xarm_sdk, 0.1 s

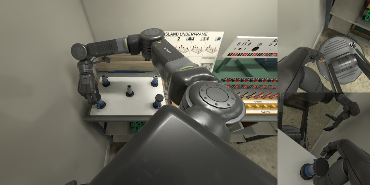R 419 -119 947, 0 1 -100, -74 67 0, 55, tips 15 12 124, 24 82 125, 6 81 125, -10 41 66, -21 39 60. L 101 145 789, -61 -35 -71, -75 -2 66, 96, tips 15 12 123, 21 -106 124, 4 -106 125, -13 -107 122, -28 -104 102. Base. Head -46 54. Camera 47 -54 1417, 40 -42 -81, -72 -69 1
right.set_servo_cartesian([419.4, -119.4, 947.4, 179.9, 0.4, -132.0])
right.set_gripper_position(485)
right.move_thumb(14.6, 11.7, 124.3)
right.move_index(24.3, 81.6, 125.3)
right.move_middle(6.1, 81.2, 125.3)
right.move_ring(-9.6, 40.6, 66.0)
right.move_little(-21.4, 39.2, 59.7)
left.set_servo_cartesian([100.9, 145.1, 789.3, 137.3, -14.7, -75.0])
left.set_gripper_position(850)
left.move_thumb(15.0, 12.0, 123.1)
left.move_index(21.1, -105.7, 124.2)
left.move_middle(4.0, -106.2, 125.3)
left.move_ring(-12.5, -106.9, 121.5)
left.move_little(-28.1, -104.4, 102.2)
base.move(0.0, 0.0, 0.0)
head.move(-46.0, 54.0)

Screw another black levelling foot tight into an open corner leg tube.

right.set_servo_cartesian([419.6, -118.9, 947.4, 180.0, 0.3, -132.1])
right.set_gripper_position(444)
right.move_thumb(14.6, 15.7, 124.3)
right.move_index(23.3, 77.6, 125.3)
right.move_middle(6.1, 77.2, 125.3)
right.move_ring(-9.6, 40.6, 66.1)
right.move_little(-20.8, 39.6, 59.3)
left.set_servo_cartesian([101.0, 145.4, 789.1, 137.2, -14.7, -75.0])
head.move(-45.9, 53.8)
